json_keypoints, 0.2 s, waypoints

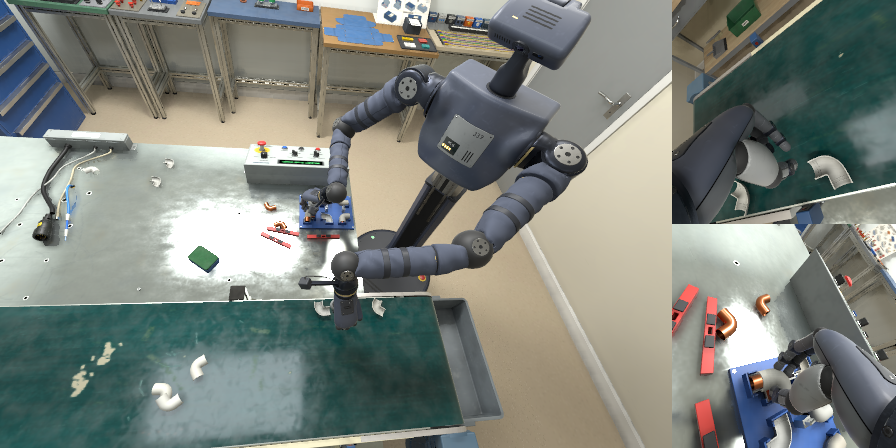R 389 -338 72, -1 0 -100, 3 -100 0, 19, tips 15 29 124, 24 63 125, 6 63 125, -10 41 65, -21 39 58. L 660 43 191, -14 -17 -98, -53 -82 22, 4, tips 15 -33 124, 15 -60 126, 6 -44 74, -10 -40 66, -21 -39 59. Base. Camera 899 121 1011, -48 -30 -83, -67 73 13
{"right": {"points": [389.8, -338.7, 192.3, 388.3, -318.8, 72.3, 389.6, -357.8, 72.2], "thumb": [15.2, 28.9, 124.4], "index": [23.6, 62.6, 125.5], "middle": [6.1, 63.1, 124.6], "ring": [-9.5, 40.8, 64.7], "little": [-21.4, 39.4, 57.8]}, "left": {"points": [676.4, 64.0, 307.8, 653.4, 33.3, 193.5, 666.4, 53.1, 188.1], "thumb": [14.8, -32.9, 124.4], "index": [15.4, -60.2, 125.9], "middle": [6.5, -44.2, 73.8], "ring": [-10.0, -39.9, 65.9], "little": [-21.2, -39.4, 59.3]}, "base": [0.0, 0.0, 0.000]}

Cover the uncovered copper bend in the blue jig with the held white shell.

{"right": {"points": [378.4, -332.7, 187.6, 386.5, -322.0, 66.9, 388.9, -359.2, 69.5], "thumb": [15.2, 30.5, 124.0], "index": [23.5, 62.0, 125.2], "middle": [6.1, 62.0, 125.2], "ring": [-9.5, 40.9, 64.8], "little": [-21.2, 39.3, 57.8]}, "left": {"points": [677.5, 53.6, 305.6, 654.5, 22.9, 191.3, 667.4, 42.5, 185.9], "thumb": [15.0, -32.9, 124.3], "index": [14.9, -60.4, 125.9], "middle": [6.4, -44.1, 73.3], "ring": [-10.1, -39.8, 65.9], "little": [-20.9, -39.6, 59.0]}}
